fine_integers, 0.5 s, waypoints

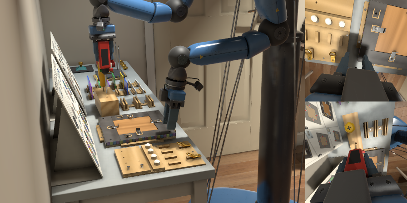R 555 -75 234, 0 0 -100, -99 -15 0, 46. L 353 237 64, 19 3 -98, 12 -99 -1, 40. Base. Camera 525 1508 585, -9 -94 -33, -99 11 -5
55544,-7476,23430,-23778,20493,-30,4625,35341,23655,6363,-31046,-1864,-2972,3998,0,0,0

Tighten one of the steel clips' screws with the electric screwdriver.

55276,824,23299,-23780,20504,-18,3666,32197,37327,5905,-31345,-1852,-422,3998,21,-8,0
